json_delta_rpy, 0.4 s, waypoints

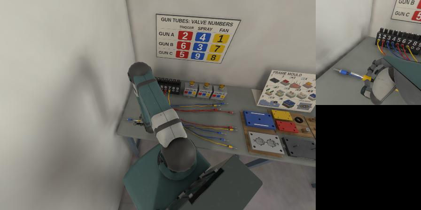R 467 -47 44, 36 38 -85, 67 -74 -4, 1, tips 18 36 106, 22 60 107, 6 45 63. Base. Head -37 55. Camera -2 130 953, 46 -34 -82, -60 -80 0

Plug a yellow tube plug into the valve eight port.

{"arm": {"position": {"x": 2.6, "y": -58.5, "z": 29.6}, "rotation": {"roll": 9.5, "pitch": 4.4, "yaw": -17.1}, "grip": 0.00, "thumb": {"thumb_x": 0.6, "thumb_y": 6.1, "thumb_z": -2.7}, "index": {"index_x": -3.2, "index_y": -5.5, "index_z": -2.2}, "middle": {"middle_x": 0.0, "middle_y": 0.0, "middle_z": -1.0}}, "base": {"forward": 0.1, "left": 0.0, "turn_left": 0.0}, "head": {"pan": 0.4, "tilt": -0.3}}
